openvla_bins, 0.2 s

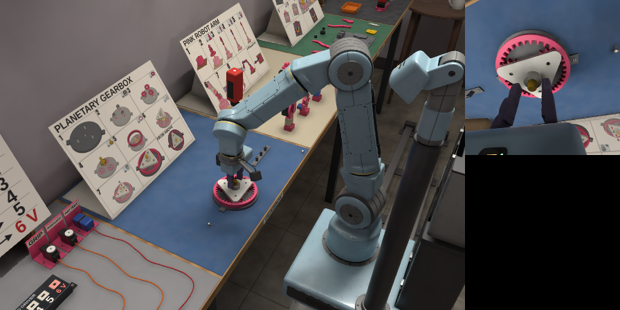R -2 80 1254, 1 78 62, -56 52 -65, 35. Base. Camera 900, -1 -78 -62

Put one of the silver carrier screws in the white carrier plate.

132 113 121 128 132 131 121 128 128 128
